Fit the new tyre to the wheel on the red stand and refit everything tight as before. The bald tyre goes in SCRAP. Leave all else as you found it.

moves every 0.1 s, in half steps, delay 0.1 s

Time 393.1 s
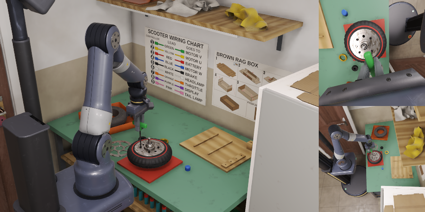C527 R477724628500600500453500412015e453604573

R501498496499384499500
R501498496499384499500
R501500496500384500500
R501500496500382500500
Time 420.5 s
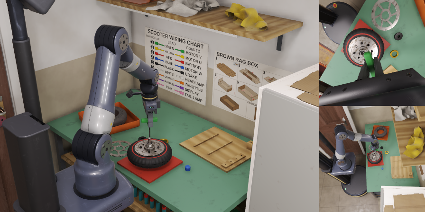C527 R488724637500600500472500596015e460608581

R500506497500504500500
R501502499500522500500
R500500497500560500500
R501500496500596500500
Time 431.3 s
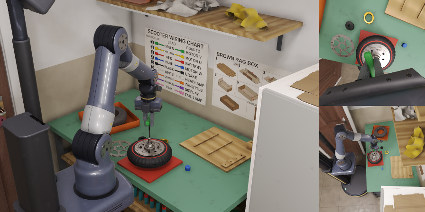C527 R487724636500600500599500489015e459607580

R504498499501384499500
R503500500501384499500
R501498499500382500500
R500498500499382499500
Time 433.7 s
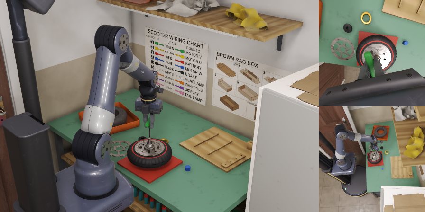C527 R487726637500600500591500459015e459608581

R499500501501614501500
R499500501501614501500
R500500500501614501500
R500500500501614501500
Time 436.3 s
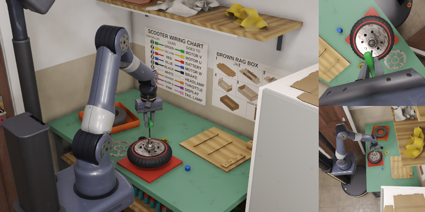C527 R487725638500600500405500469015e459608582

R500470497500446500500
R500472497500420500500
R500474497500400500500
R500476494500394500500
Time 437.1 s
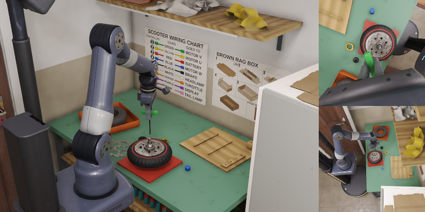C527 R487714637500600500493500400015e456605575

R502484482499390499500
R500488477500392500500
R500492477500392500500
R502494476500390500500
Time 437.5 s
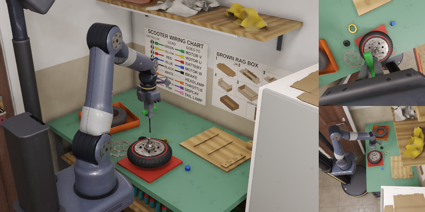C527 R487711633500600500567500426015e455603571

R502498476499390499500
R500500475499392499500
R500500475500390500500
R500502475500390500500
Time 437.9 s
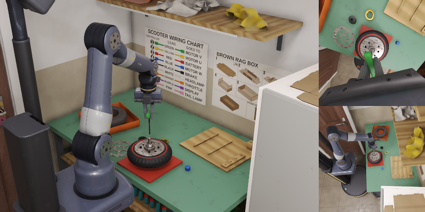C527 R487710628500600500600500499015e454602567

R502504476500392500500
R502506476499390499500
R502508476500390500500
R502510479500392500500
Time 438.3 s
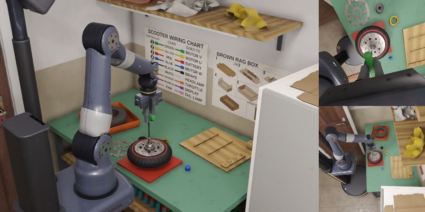C527 R488711623500600500569500573015e453601564

R500512480501394499500
R502514482501390499500
R502516484500392500500
R502520490499394499500
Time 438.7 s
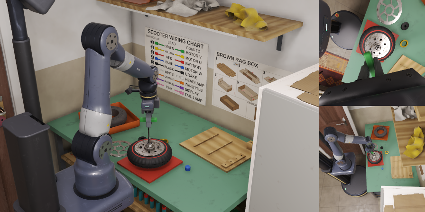C527 R488714619500600501494499600015e453601563

R500520494499404499500
R500512497500438500500
hold
hold
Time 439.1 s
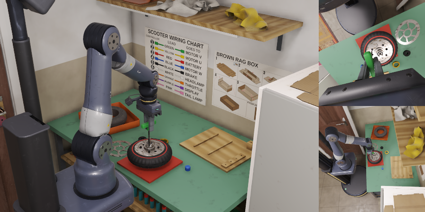C527 R488718618500600500435500576015e454602565

R499498499500500500500
R500500500
R500510500
R497522500500502500500
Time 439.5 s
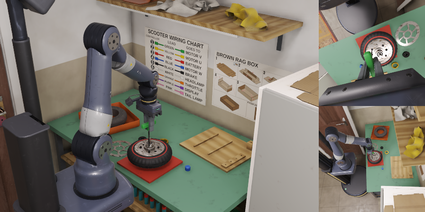C527 R488718618500600500433500575015e454602565

R497526500
R500524500
R501518499
R501514499
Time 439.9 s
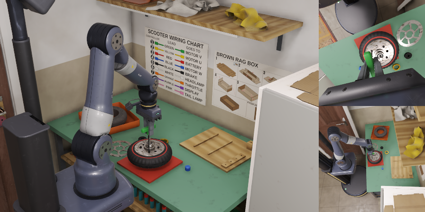C527 R487724618500600500434500575015e456603568

hold
hold
R500506497500520500500
R500506497500540500500
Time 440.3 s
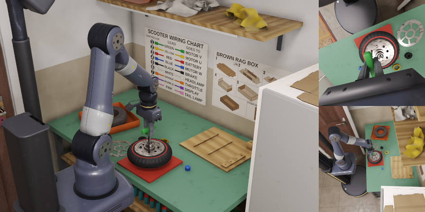C527 R488724618500600500435500576015e457603569

R500506497500546500500
R500504497500548500500
R500502497501548501500
R500502497501550501500
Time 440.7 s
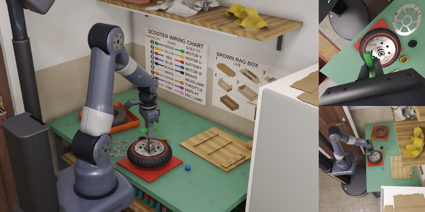C527 R488725618500600500465500594015e457603569

R500502497500554500500
R500502497500556500500
R500502497500556500500
R500502497500552500500
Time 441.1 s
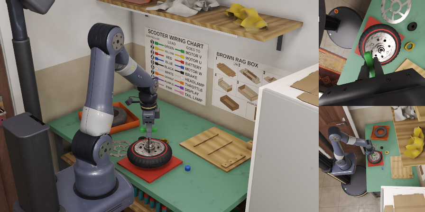C527 R488725618500600500504500600015e457603569

R500502497500532500500
R500502497500512500500
hold
hold
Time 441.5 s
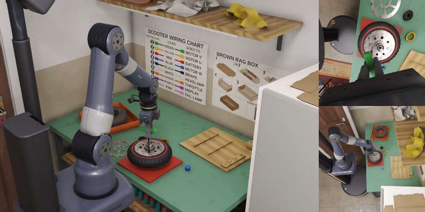C527 R488725617500600500524500597015e457603569

R499504499
hold
hold
hold
R500504497501548501500
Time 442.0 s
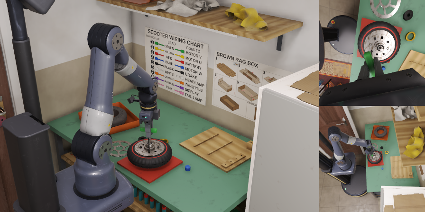C527 R488725617501600500524500597015e456603569

R500502497501596501500
R500502497501616501500
R497502497501616501500
R496502499500618500500
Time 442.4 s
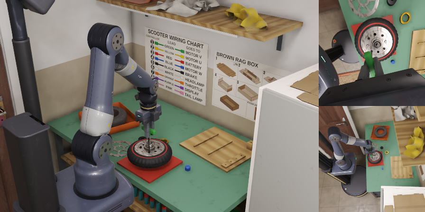C527 R487725617500600500572500569015e457603569

R497502500500616500500
R497502500501620501500
R497502500501620501500
R499502501501618501500
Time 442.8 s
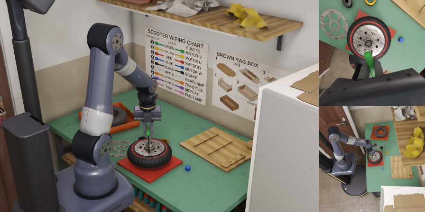C527 R487725617500600500599500489015e456603569

R499502501501618501500
R499502501503618500500
R499502501503620500500
R500502503501618501500
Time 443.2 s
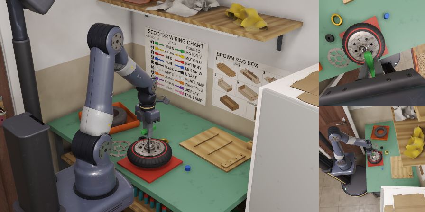C527 R486725617500600500555500416015e456603569

R501502504501618501500
R501502504501618501500
R503502503503618500500
R503502503503618500500
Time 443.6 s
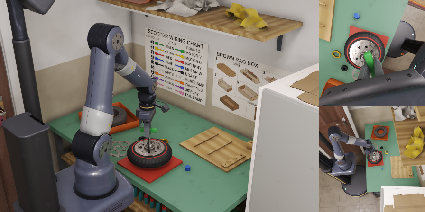C527 R486725618500600500470499405015e456603569

R504502501501616499500
R504502501500618500500
R503502500503618500500
R504502499503618500500
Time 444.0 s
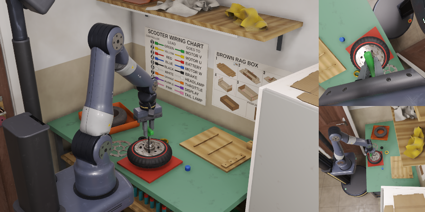C527 R487725618500600500408500462015e457603570

R504502499500610500500
R503502500500568500500
hold
hold
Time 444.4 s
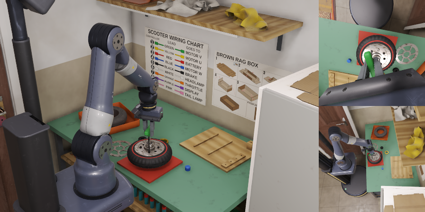C527 R487725618500600500406500533015e457603570

hold
R501494499500496500500
R500488500500482500500
R499488499501442499500
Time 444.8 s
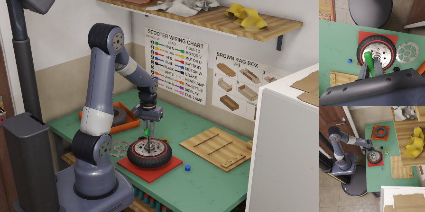C527 R487724618500600500405500531015e457603569

R499494499501404499500
R499498499500388500500
R497500500500384500500
R497500497500382500500
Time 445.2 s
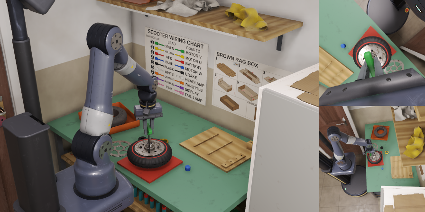C527 R487723619500600500407500463015e456603568

R497498497499382499500
R499498496499382499500
R499500496500384500500
R499500496500382500500
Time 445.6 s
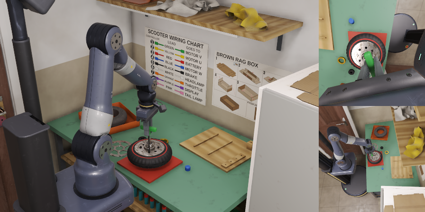C527 R486723618500600500470500405015e455603568

R500498494500384500500
R500498494499380499500
R501500496499380499500
R501500496500384500500
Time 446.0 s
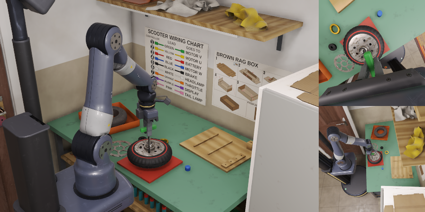C527 R486723617500600500555500417015e455602568

R501500496500384500500
R503500497500382500500
R503498497499384499500
R504498499499382499500
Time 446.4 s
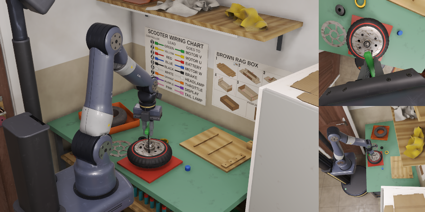C527 R487723617500600500599500489015e456602568

R504500499500384500500
R503500500500382500500
R503498500501382499500
R501498501501380499500
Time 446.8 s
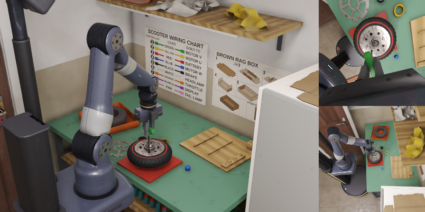C527 R487723617500600500572500570015e456603568

R501500501500384500500
R501500501499382499500
R501502501499390499500
R500506500500432500500
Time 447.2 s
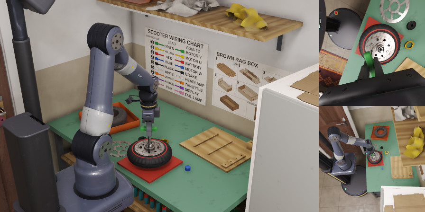C527 R488723618500600500492500600015e456603568

R500510500
R501508499500504500500
R500502497500522500500
R500502497503560500500
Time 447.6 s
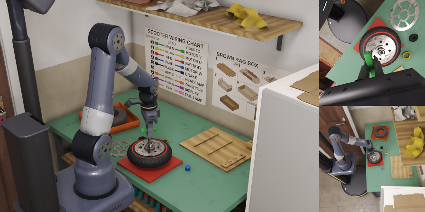C527 R488725618500600500476500597015e457603570

R500502497501596501500
R499502496501614501500
R499502496500618500500
R497502497500620500500
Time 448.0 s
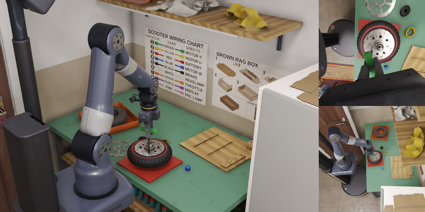C527 R488725617500600500545500589015e457603569

R497502497501616501500
R497502497501616501500
R497502500501616501500
R497502500501618501500
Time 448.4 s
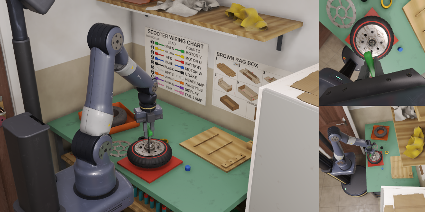C527 R487725617500600500598500522015e456603569

R497502500501618501500
R499502501501618501500
R497502503501618501500
R497502503501620501500
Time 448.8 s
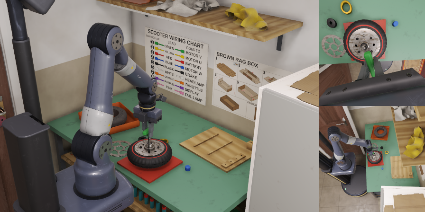C527 R486725617500600500579500439015e456603569

R499502501503618500500
R500502503503618500500
R500502503501618501500
R503502503501618501500
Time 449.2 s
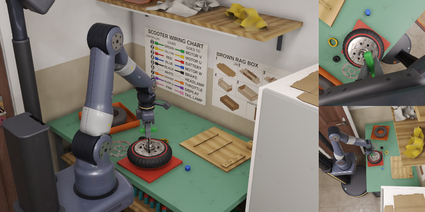C527 R486725618500600500503500400015e456603569

R503502503503616500500
R503502503503618500500
R504502501501620501500
R504502501501616501500
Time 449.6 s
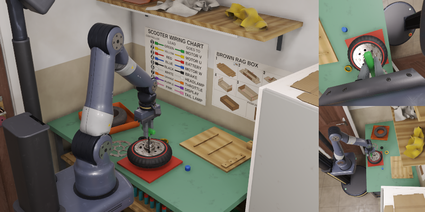C527 R486725618500600500425500434015e456603570

R503502500501618499500
R503502500501618499500
R504502499500610500500
R504502499501570501500
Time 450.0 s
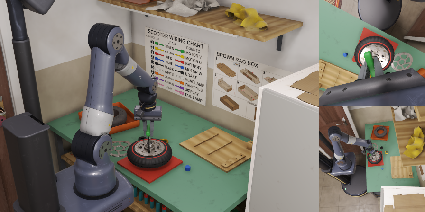C527 R487725618500600500401500515015e457603570

hold
R501502499501506499500
hold
hold
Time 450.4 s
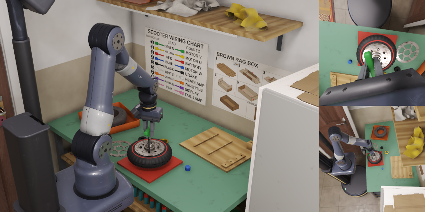C527 R487725618500600500406500535015e457603570

R500494500500494500500
R500488500500480500500
R500488500500442500500
R499496499500404500500
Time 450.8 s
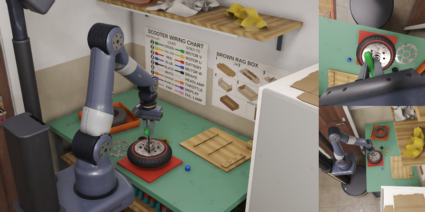C527 R487724619500600500403500524015e456603569

R496498499500386500500
R496500499501384499500
R497500497501382499500
R499498496499382499500
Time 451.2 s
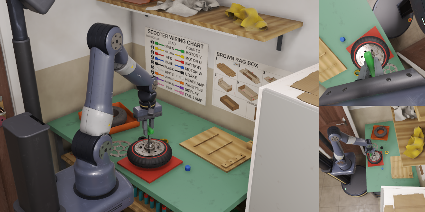C527 R487724619500600501418500443015e456603569

R499498496499382499500
R499500496500384500500
R499500496500384500500
R500498494500384500500
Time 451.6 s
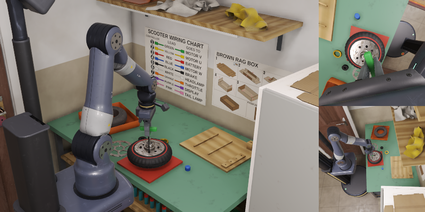C527 R486724618500600500492500400015e456603568

R501498496500382500500
R501500496499382499500
R501500496499382499500
R501500496500384500500
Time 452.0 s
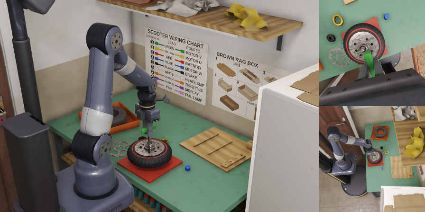C527 R486724617500600500572500430015e455602568

R503498497500382500500
R503498497499384499500
R504498499499382499500
R504500499500382500500
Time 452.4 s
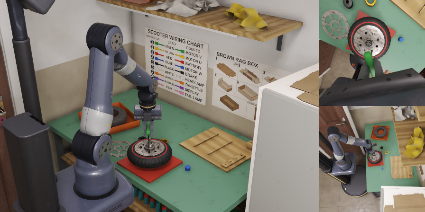C527 R487723617500600500599500511015e456602568

R503500500500384500500
R503500500501384499500
R503498500501384499500
R501498501500382500500
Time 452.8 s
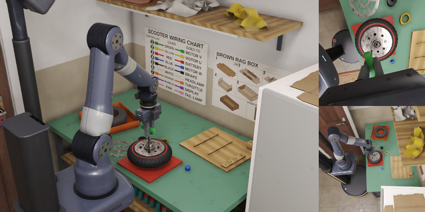C527 R488724617500600500555500584015e456603568

R501500501499382499500
R501504501499390499500
R500508500500432500500
R500510500
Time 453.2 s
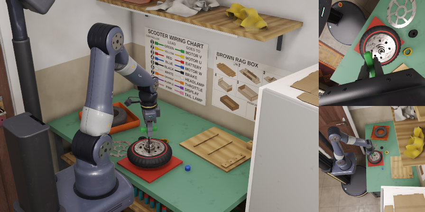C527 R488724618500600500477500597015e456603569

R501506499500504500500
R501502499500520500500
R500502497500558500500
R499502496500598500500
